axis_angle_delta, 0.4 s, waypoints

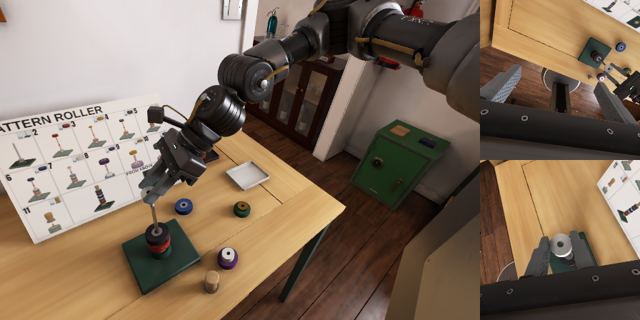R 519 -64 235, 25 66 -71, 94 -35 0, 30. L 571 159 513, 0 0 -100, 0 -100 0, 110. Camera 205 89 582, 45 -64 -62, -76 -64 11

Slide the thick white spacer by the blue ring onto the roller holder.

right position: 0.0 -0.1 -0.6; rotation: -0.31 0.72 0.62 0.3; gripper: 0.0
left position: 0.0 -0.1 0.0
